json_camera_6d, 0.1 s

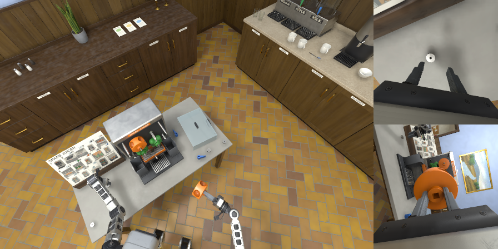R 121 451 1203, -81 -48 32, -6 -49 -87, 37. L -645 473 1469, 3 44 90, 100 -4 -1, 56. Base. Camera 1574, -6 -49 -87
{"right": {"position": [0.121, 0.451, 1.203], "rotation": [-0.579, 0.727, -0.369, -0.057, -0.488, -0.871], "gripper": 0.037}, "left": {"position": [-0.645, 0.473, 1.469], "rotation": [-0.031, -0.899, 0.437, 0.999, -0.041, -0.014], "gripper": 0.056}, "base": [0.000, 0.000, 0.000]}

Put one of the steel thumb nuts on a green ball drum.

{"right": {"position": [0.120, 0.451, 1.203], "rotation": [-0.578, 0.727, -0.369, -0.053, -0.485, -0.873], "gripper": 0.000}, "left": {"position": [-0.661, 0.488, 1.495], "rotation": [-0.071, -0.872, 0.484, 0.996, -0.087, -0.010], "gripper": 0.056}, "base": [0.000, 0.000, 0.000]}
